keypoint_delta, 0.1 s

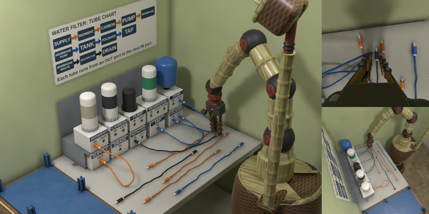R 293 1378 2148, 13 98 13, 67 1 -74, 22. Camera 1418, 0 50 87, 100 0 0

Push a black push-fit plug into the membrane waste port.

R509523493519501476488500508
